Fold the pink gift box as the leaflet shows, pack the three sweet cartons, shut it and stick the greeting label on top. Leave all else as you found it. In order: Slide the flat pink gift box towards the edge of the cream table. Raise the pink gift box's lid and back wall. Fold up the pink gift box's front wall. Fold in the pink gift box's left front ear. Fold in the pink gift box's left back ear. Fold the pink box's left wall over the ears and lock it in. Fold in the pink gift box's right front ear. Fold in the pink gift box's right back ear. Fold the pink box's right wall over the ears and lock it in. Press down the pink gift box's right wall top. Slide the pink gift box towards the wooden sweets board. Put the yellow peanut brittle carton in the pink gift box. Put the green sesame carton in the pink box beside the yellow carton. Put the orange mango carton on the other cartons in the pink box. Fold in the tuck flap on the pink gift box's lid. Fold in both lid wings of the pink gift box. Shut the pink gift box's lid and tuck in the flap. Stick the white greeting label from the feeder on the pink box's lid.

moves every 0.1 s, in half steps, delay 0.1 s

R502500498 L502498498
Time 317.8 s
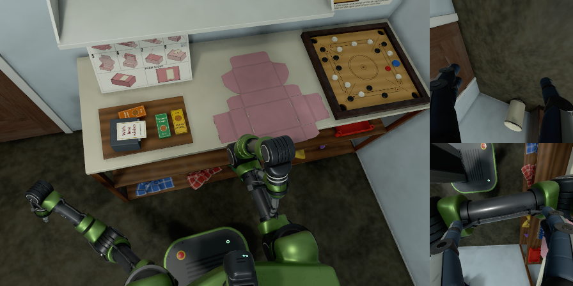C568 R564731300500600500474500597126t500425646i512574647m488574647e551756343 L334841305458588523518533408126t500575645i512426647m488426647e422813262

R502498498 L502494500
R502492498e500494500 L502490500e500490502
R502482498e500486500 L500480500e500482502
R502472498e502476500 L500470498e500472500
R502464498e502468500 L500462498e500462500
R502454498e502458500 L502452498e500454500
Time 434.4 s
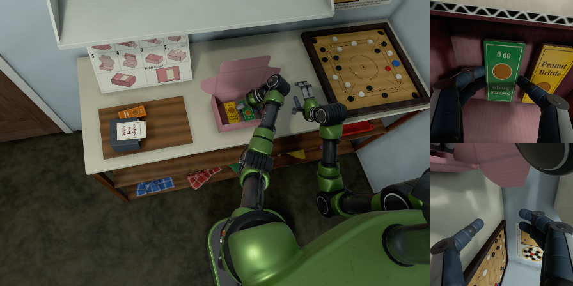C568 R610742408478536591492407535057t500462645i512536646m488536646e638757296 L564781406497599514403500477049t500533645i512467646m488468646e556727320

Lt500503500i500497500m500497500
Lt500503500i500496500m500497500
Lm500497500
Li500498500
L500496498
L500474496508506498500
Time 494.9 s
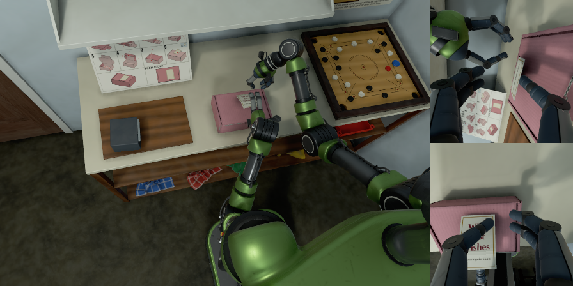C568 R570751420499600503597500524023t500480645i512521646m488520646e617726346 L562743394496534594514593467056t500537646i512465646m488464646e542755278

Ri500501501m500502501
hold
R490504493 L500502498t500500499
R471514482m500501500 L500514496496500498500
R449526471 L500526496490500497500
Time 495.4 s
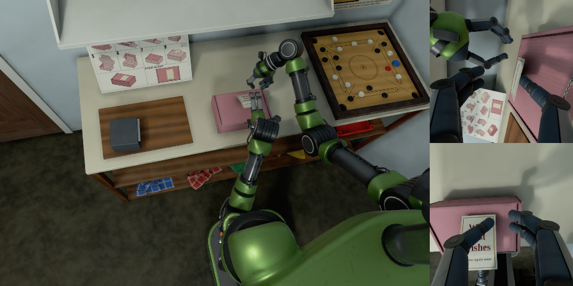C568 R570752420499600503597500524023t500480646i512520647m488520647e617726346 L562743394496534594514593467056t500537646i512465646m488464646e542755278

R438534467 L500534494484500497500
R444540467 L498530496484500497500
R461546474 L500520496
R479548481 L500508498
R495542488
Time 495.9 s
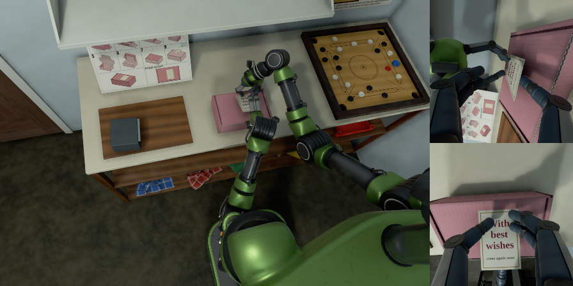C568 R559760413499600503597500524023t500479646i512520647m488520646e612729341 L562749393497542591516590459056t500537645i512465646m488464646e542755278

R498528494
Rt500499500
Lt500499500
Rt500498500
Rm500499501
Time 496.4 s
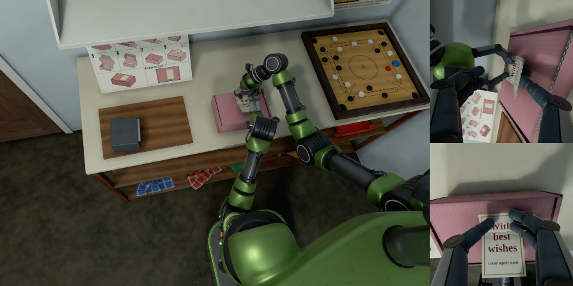C568 R558763413499600504597500524023t500480645i512520646m488520646e613730340 L562749393497542591516590459057t500538645i512465646m488464646e542755279

Rt500498501
Rt500500501 Lt500499500
R500514494t500504499i500497499m500498499 L500504498
R502512492t500507498i500495499m500495499 L500512494
R503510488t500506498m500496499 L500518492t500499500
R505510482 L500518492
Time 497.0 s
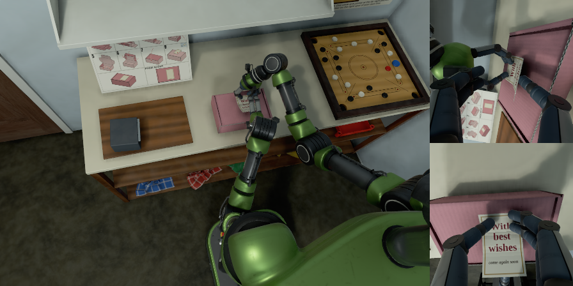C568 R558763413499600504597500524017t500483644i512517645m488518645e613730340 L563751393497542591516590459056t500537645i512465646m488464646e541755277

R503508476t500500501i500499501 L500516492
R505508472t500498501i500502501m500501501 L500516492
R506508470t500496502 L500512494
R505508472i500504502m500502502
R505508478t500496501
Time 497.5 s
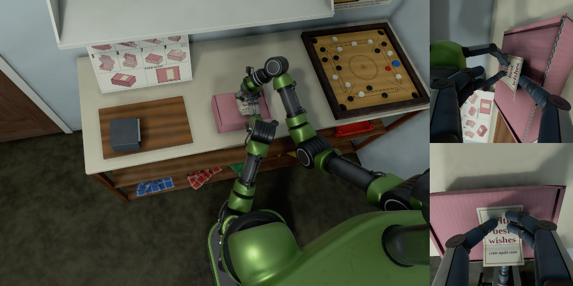C568 R559763409499600504597500524013t500485644i512515645m488516644e614734336 L563754392497542591516590459055t500537646i512465646m488464646e541756275

Rt500496501i500503501m500503501
Rt500496501i500503501m500503501 Lt500501500
hold
hold
R502518496i500503501m500503501
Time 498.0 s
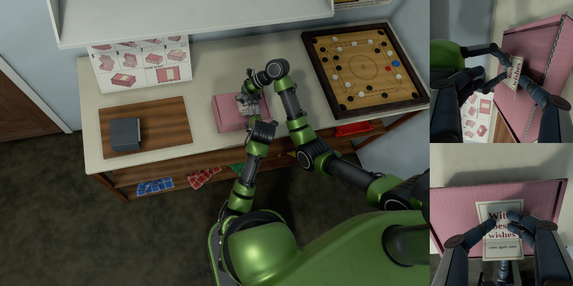C568 R560763407499600504597500524016t500483644i512516645m488516645e614735336 L563754392497542591516590459056t500538646i512465646m488464646e541756275

R500524498 Lt500499500
R502526498 L500500496
L500500492
Rm500503502 L503502490
L503500488
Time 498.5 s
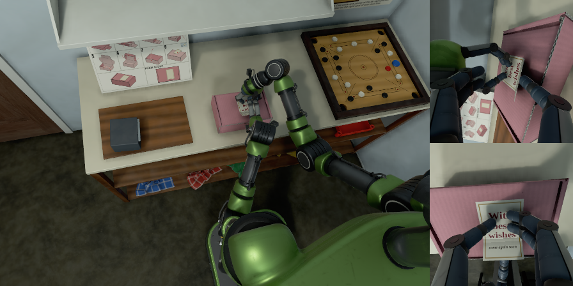C568 R560763407498600504597500524016t500483644i512516645m488516645e614734336 L563754391497542591516590459057t500539646i512465646m488464646e541756275

Rt500498501m500502501 Lt500497499
Ri500502501
Lt500496499
Rt500499501i500501501m500501501
Rt500501501i500500501m500500501
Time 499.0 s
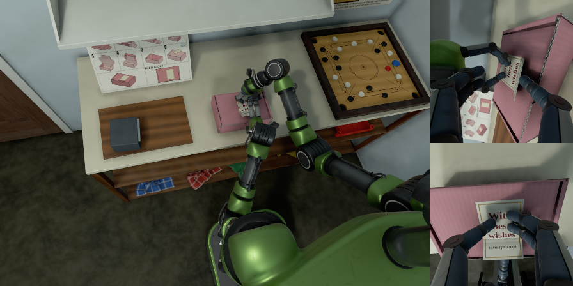C568 R560763407499600504597501524017t500483643i512517645m488517644e614734336 L563755391497541591516590460057t500538646i512465646m488464646e541756274

Rt500502500i500499501m500499501
L500498494t500497499
R502524498 L503500490
L503500488t500497499
Rt500501501i500500501 L503498484
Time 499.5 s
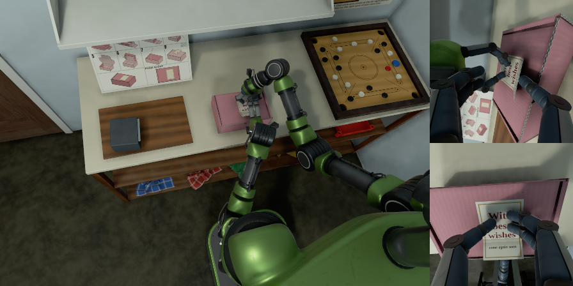C568 R560763407499600504597500524016t500483643i512516645m488516644e614734336 L563755390497541591516590460056t500537645i512465646m488464646e541756273

Rm500500501 L503498486t500500501
Rt500500501 L503500488t500501501
Rt500499501i500501501m500501501
Rt500498501 L500502496t500501500
Ri500502501
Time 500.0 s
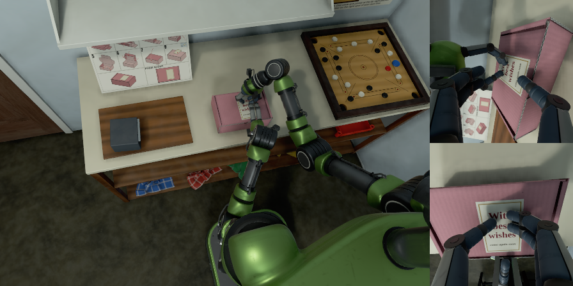C568 R560763407499600504597500524016t500484643i512517645m488517645e614734336 L564754387497542591516590459055t500536646i512465646m488464646e540756271

Rt500497501m500502501
Rm500502502
hold
Rt500500501i500500501m500500501
Rt500501501
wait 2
Rt500500501 L498500502
Rt500499501
Ri500501501m500501501
Rt500498501
hold
R502524496 L500500498
R502516494 L503500486
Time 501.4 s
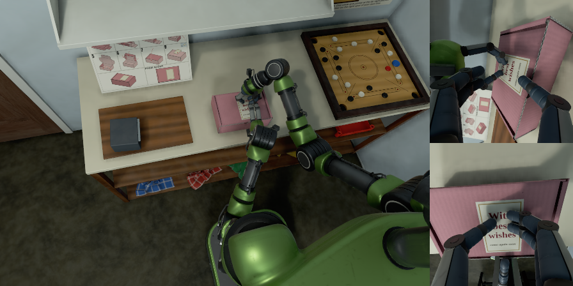C568 R560763407499600504597501524016t500484643i512517645m488517644e614734336 L563755387497542591516590459055t500537646i512465646m488464646e540756272

R505510490 L505496472
R505508476 L506494454
R508508462 L499490440
R510508452i500502501 L461484436502500500500
R511510450t500498501m500502501 L413482441504498502500
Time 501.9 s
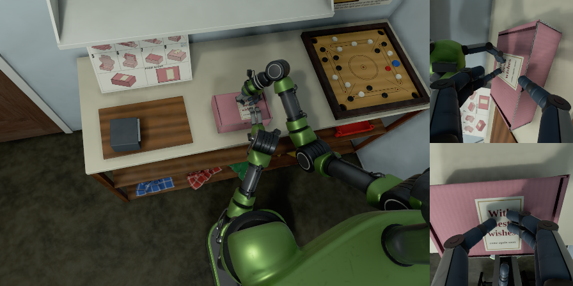C568 R560763405499600504597500524016t500483644i512516645m488516645e614736334 L564754381497542591516590459055t500537646i512465646m488464646e539757267

R510510452t500497501 L368484459506496504500
R508510454i500502501m500502501 L345486476506494504500
R508510454 L337488486508492506500
R508510456i500502501 L334488489508492506500
R508512466t500498501 L334488489508492506500
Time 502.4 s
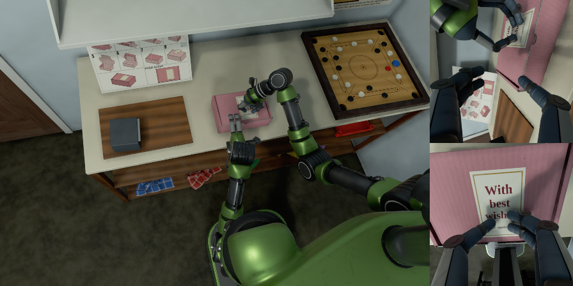C568 R562763395499600504597500524018t500482644i512517645m488517645e617742326 L535750372494538592515592463055t500537646i512465646m488464646e535759253

R505514478t500499501 L344488490508492506500
L388492492
hold
R504514494 L482498499
Rt500498501
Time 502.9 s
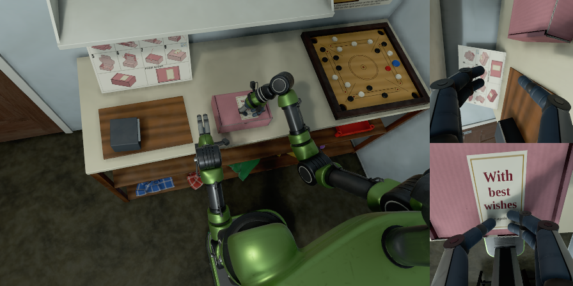C568 R563764392499600504597500524018t500482644i512517645m488517645e618743325 L511748370489534593513593467055t500537646i512465646m488464646e535758253

hold
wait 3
Ri500502501 L502498498
Rm500502501 L504498498
hold
hold
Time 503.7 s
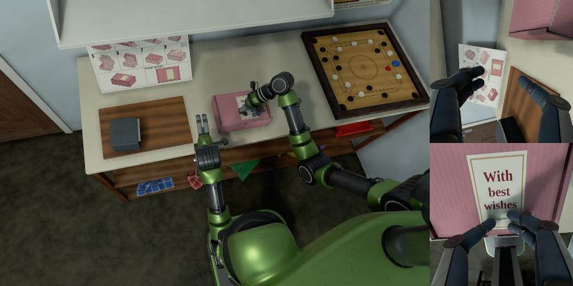C568 R563764392498600504597501524018t500482644i512517645m488517645e618743325 L511748370489534593513594467055t500537646i512465646m488464646e535759253

Rt500497501
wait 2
R502498494t500498501
R506482494i500502501
R520458493504500500500t500499501i500501501m500501501
R540436496510500501500
R556440499516502503500t500499500i500501500m500501500
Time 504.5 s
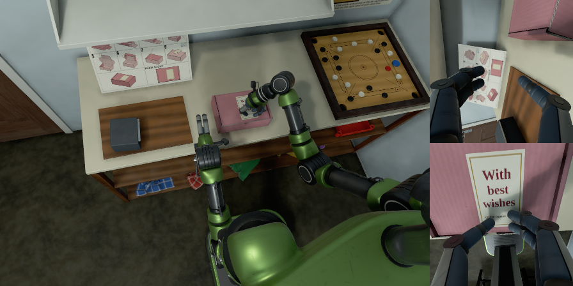C568 R564760392499600505597500524021t500480645i512518646m488519646e618743325 L511748370489535593513593467055t500537646i512465646m488464646e535759253

R566456501518502503500t500496500i500504500m500504500
R570468506522502505500t500493500i500507500m500507500
R572470508524502505500t500495501i500505501m500505501
R574468508526502505500t500493500i500507500m500507500
R576466508526502503500m500505500
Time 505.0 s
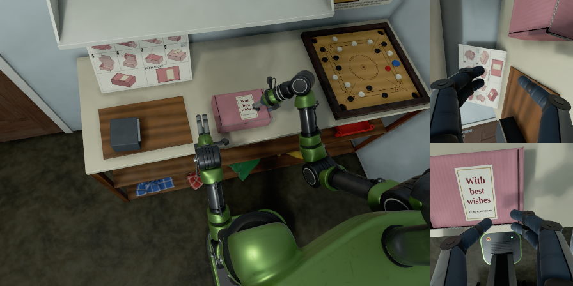C568 R577751393496598518597500523031t500475645i512523646m488524646e624746322 L511748370489534593513593467055t500537646i512465646m488464646e535759253

R572468506524502503500t500494500i500506500m500506500
R568470506522502503500
R560474505520502503500t500495500i500505500m500505500
R554476505518502503500t500496500i500504500m500504500
R546480504516502503500t500495500i500505500m500505500
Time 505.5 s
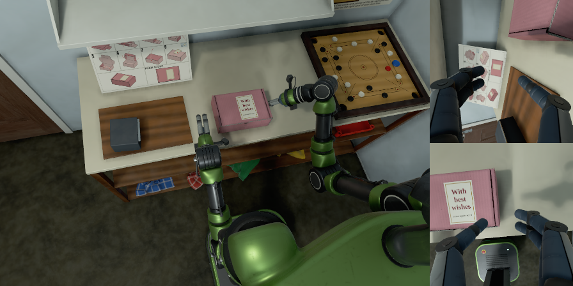C568 R592744396492593536598500521047t500467645i512531647m488531646e632750317 L511748370489534593513593467055t500537646i512465646m488464646e535759253

R538482502514502503500
R526488501
hold
hold
hold
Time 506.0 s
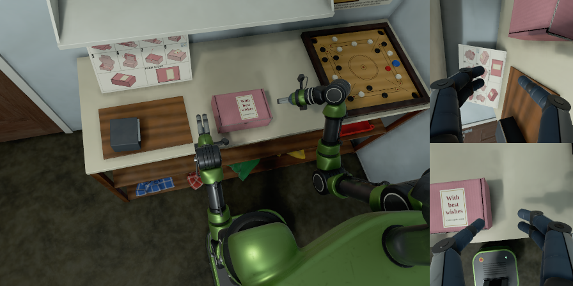C568 R599742397491590543598500520054t500464645i512535647m488535646e634751316 L511748370489534593513594467055t500537646i512465646m488464646e535759253

hold
hold
hold
hold
hold
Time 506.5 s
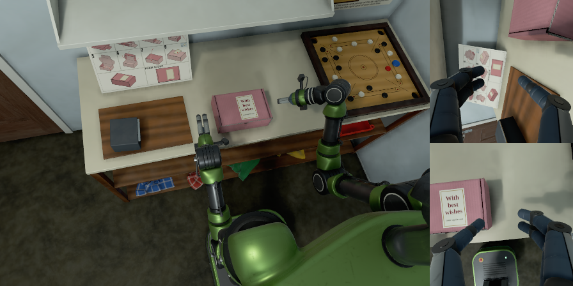C568 R599742397491590543598500520054t500463645i512535647m488535646e634751316 L511748370489534593513593467055t500537646i512465646m488464646e535759253

hold
hold
hold
hold
hold
